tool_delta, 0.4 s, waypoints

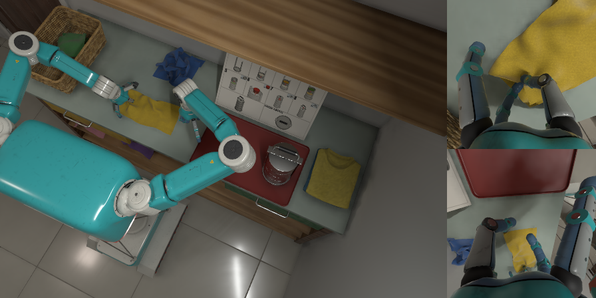R -124 1181 555, 1 100 0, -96 1 -27, 29, tips 0 -21 123, 96 0 109, 0 21 123, -96 0 109. L -427 1301 708, 13 95 27, 91 -1 -41, 0, tips 0 7 121, 75 0 122, 0 -5 118, -81 0 118. Base. Camera 1330, 0 94 34, 100 0 0

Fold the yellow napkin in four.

R499500501499500498500t500500500i500500500m500501500r499500500 L495498512501512499500t500479484i500500500m500525479r502500501 B500500500
